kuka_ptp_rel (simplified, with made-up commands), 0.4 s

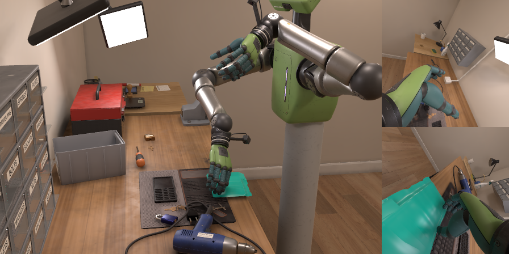R joints 76 -8 -103 83 -129 38 -173, 429 287 20, 36 10 -93, -9 99 7, 48, tips 13 13 124, 21 76 125, 4 77 125, -12 77 122, -28 80 110. L joints -29 101 67 135 57 -101 152, 457 393 462, 89 -9 -45, -6 -99 9, 96, tips 15 12 123, 21 -106 124, 4 -106 125, -13 -107 122, -28 -104 102. Camera 738 1571 706, -16 -93 -34, -98 17 0

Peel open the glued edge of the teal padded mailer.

R: PTP_REL {A1 0.39, A2 1.12, A3 2.36, A4 2.09, A5 0.70, A6 2.54, A7 1.54}
R: GRIP(33.6)
R: SET_thumb({thumb_x -2.8, thumb_y 8.2, thumb_z -1.4})
R: SET_index({index_x -1.2, index_y -6.1, index_z -0.5})
R: SET_middle({middle_x 0.0, middle_y -5.0, middle_z 0.0})
R: SET_ring({ring_x 0.0, ring_y -7.4, ring_z 0.0})
R: SET_little({little_x -0.1, little_y -7.6, little_z 0.0})
L: PTP_REL {A1 -0.07, A2 0.23, A3 -0.03, A4 -0.05, A5 0.03, A6 0.01, A7 0.16}
